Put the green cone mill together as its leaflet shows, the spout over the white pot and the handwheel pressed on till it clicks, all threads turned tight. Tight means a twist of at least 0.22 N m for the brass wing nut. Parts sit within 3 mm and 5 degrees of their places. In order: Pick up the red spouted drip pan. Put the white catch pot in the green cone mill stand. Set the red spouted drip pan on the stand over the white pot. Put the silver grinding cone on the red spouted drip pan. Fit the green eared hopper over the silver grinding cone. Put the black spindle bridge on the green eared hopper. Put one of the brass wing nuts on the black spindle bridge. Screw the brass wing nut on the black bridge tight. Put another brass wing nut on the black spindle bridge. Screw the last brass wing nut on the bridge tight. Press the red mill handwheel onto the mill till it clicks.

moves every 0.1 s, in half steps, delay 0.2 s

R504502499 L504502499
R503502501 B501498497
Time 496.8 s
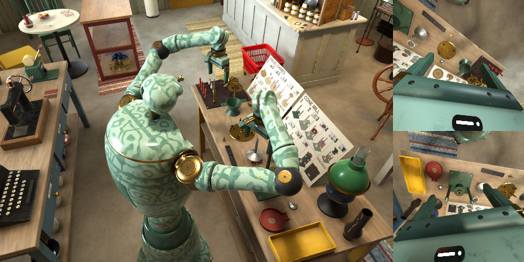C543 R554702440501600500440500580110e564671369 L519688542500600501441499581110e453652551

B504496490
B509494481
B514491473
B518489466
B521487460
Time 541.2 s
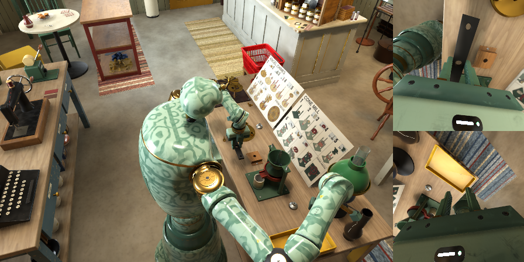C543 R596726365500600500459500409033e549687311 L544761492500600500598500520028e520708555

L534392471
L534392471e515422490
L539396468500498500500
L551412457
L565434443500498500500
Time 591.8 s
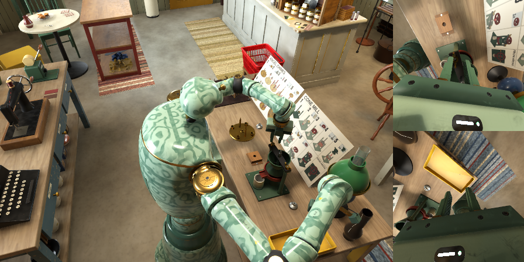C543 R595727364500600500459500409033e547687310 L586733472501600504596500474026e547691525

hold
L503502498500500500474
hold
hold
hold
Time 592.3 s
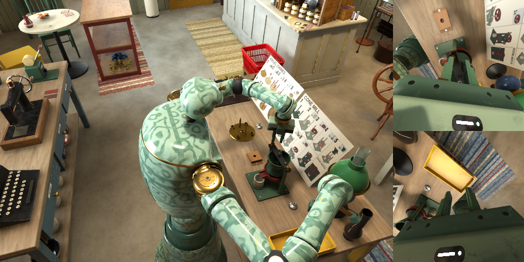C543 R595727364500600500459500409033e547687310 L586733472501600502596500474000e547691526

L508510497
L511522498498500501500
L510524493497500502500
L506516484
L496508476
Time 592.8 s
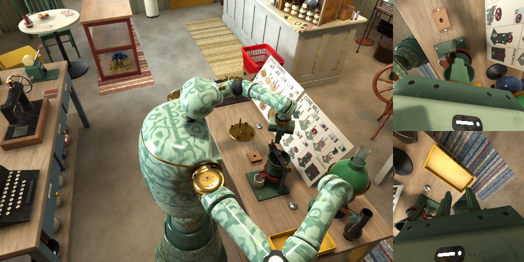C543 R595727364500600500459500409033e547687310 L587736472500600501596500474000e547693526

L484504472e492506517
L476502478
L469504489
L467504505
L468504516
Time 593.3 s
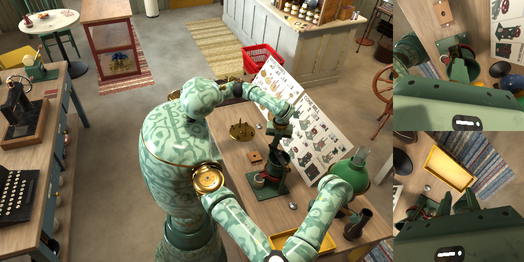C543 R596727364500600500459500409033e547687310 L582737468501600501597499474000e547694525

L482502531
L501502538
L516504535
L530504531
L540504517500498500500
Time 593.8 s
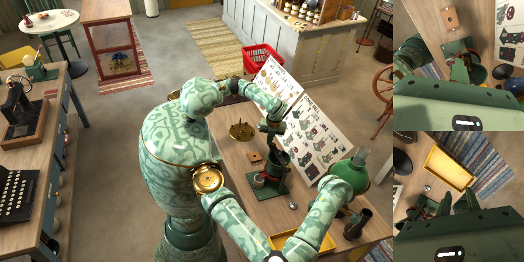C543 R595727364500600500459500409033e547687310 L578737474500600500596500473000e543695532

L544504498
L542504484
L534504471
L518504462
L501502458
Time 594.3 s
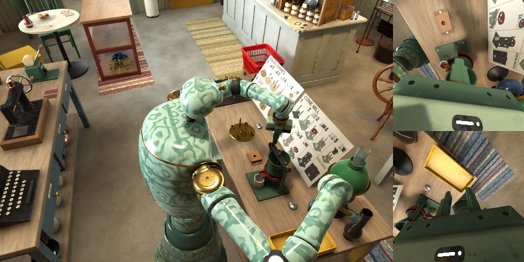C543 R596727364500600500459500409033e547687310 L587737474500600500597500474000e546695527

L485502462
L474502471
L467502486
L466504506e477504549
L470504520e473506554
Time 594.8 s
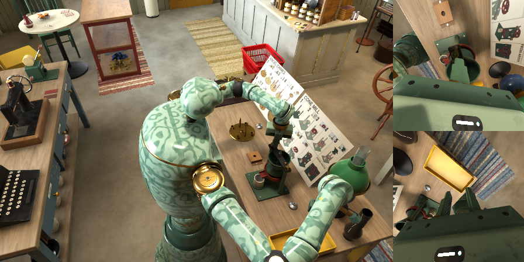C543 R596727364500600500459500409033e547687310 L582737467501600500597499474000e547694525

L482502531e470504556
L500504536
L517504537
R504504499 L530504531
L541504519
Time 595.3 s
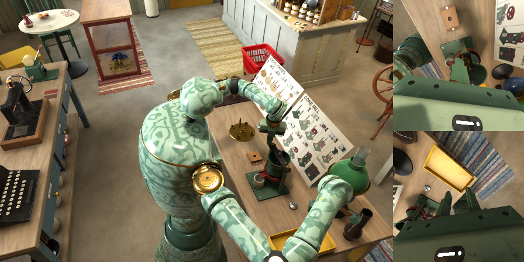C543 R595727363500600500459500409033e547687310 L578737473501600500597499474000e544695531

L542504499
L543504486
L534504471
L518504462
L501504458
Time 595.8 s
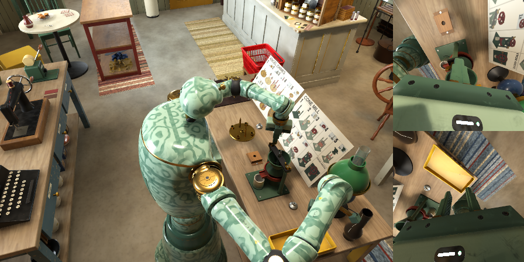C543 R596727364500600500459500409033e547687310 L587738474500600500597500474000e546695527

L486502461
L474502471
L465502487
L467504505
L469502518
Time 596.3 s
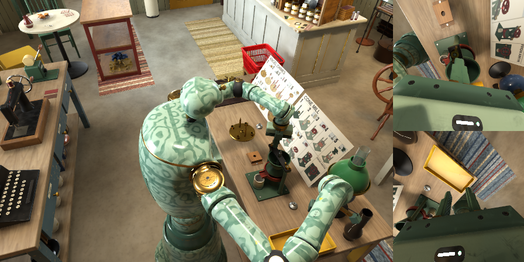C543 R596727364500600500459500409033e547687310 L582738467501600500597499474000e547694525

L482502531e471506555
L501504538
L517504537
L530504531
L540504517
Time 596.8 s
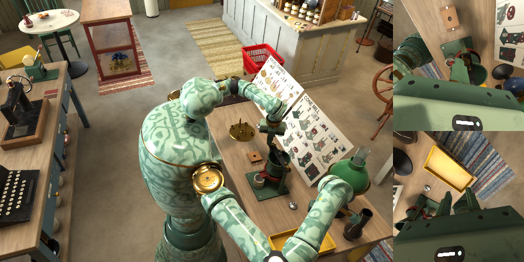C543 R595727363500600500459500409033e547687310 L578738473500600500597499474000e544695531

L542504499
L543504486
L534504471
L518504462
L501504458
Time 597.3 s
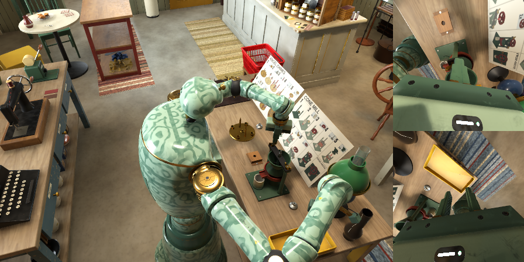C543 R596727364500600500459500409033e547687310 L586738475500600500597500474000e545696529

L496502464
L497502478
hold
hold
hold
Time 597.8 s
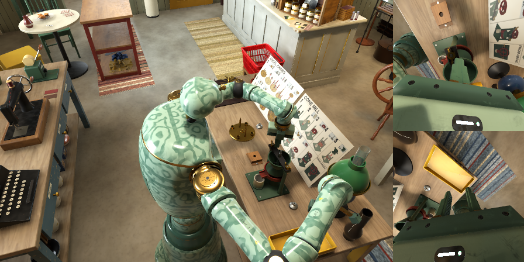C543 R596727364500600500459500409033e547687310 L586738468500600500597500474000e548695523

L505490504
L504480509
L489482517
L477494520499498503540
L483500514499498503540
L498502504501500502540
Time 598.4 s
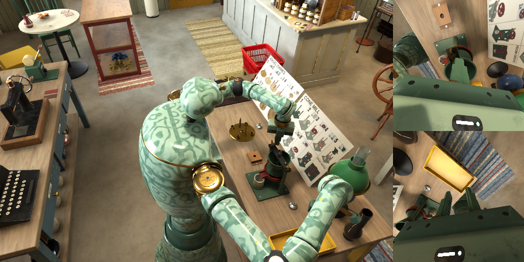C543 R596727364500600500459500409033e547687310 L585735470501600500597499474000e547693526

L506502498501500502511
L505506497
L503516498500500500500
L504528499
L504530499e484528527
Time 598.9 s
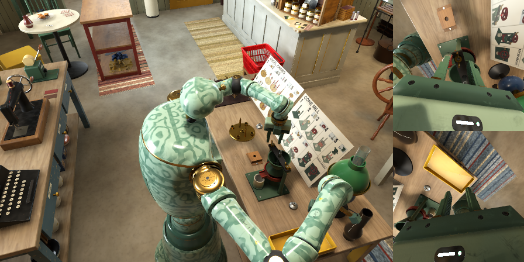C543 R596727364500600500459500409033e547687310 L582735472499600500597501475041e545692528

L503524498
hold
hold
L506502498
L506504498500500500460
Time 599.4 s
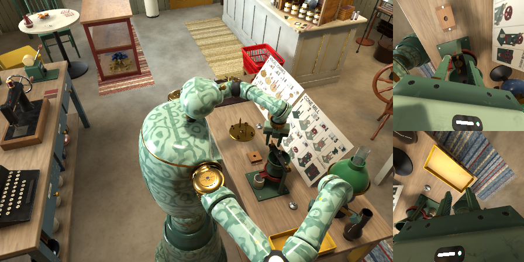C543 R596727364500600500459500409033e547687310 L582740472500600500597500475041e545697528

L505504497500500500460
L503502498500500500460
hold
hold
hold
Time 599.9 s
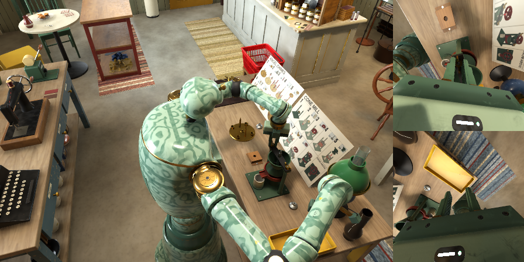C543 R596727364500600500459500409033e547687310 L582740472500600500597500475016e545697528

L504502499500510500500
L504502499500528500500
L503502498500542500500
L503502498500546500500
L503502498500548500500
L503502498500548500500
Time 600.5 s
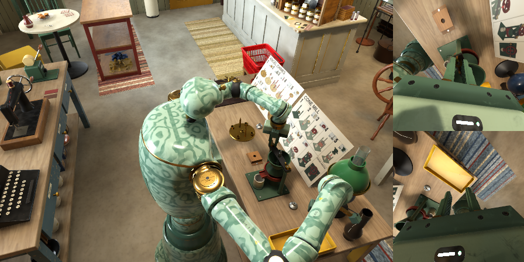C543 R596727364500600500459500409033e547687310 L582740472500600500589500455015e545699528

L503502498498540501500e487520520
L503502498498528501500
L503502498500520500500
L503502498500518500500
R502504496 L503502498500498500500
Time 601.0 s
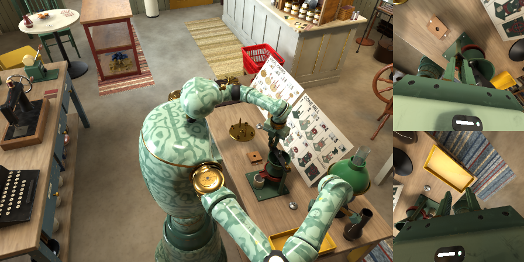C543 R596727364500600500459500409033e547687310 L582740472500600500571500430016e545702527

hold
hold
hold
hold
L503502498501498502512
hold
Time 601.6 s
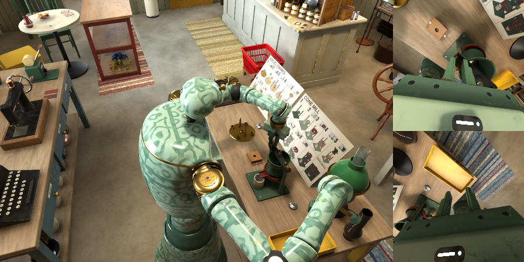C543 R595727363500600500459500409033e547687310 L582740472500600500570500428016e545702527

L503502498500500500500
hold
L504500499
L504482499
L503460505500504500500
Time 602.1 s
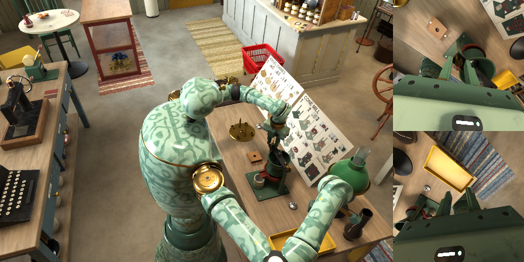C543 R595727363500600500459500409033e547687310 L582740472500600500570500429028e545702527

L496442531500516500500
L487442561498530501500
L481474584498540501500
L478518591501546502500
L480562580501546502500
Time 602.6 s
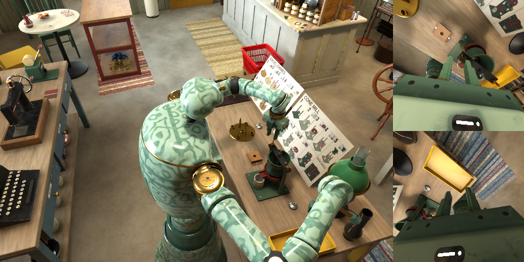C543 R595727363500600500459500409033e547687310 L580729479500600500562500421028e543694533

L487580561501540502500
L493558533501524502500
L499522510
hold
hold
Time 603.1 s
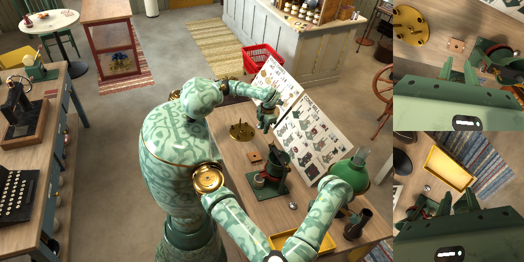C543 R595727363500600500459500409033e547687310 L575740497499600499531500405028e532707545

L504504499500500500500
B498504498
B495511493
B492518489
B489525485
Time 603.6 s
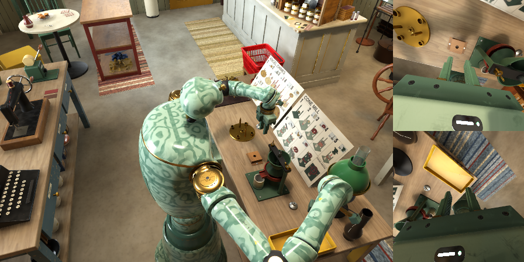C543 R595727363500600500459500409033e544687311 L575740497499600500530500405028e532707546

B486532481
B484537478
R503502501 B482541475
B481545473
L503502498 B480548471
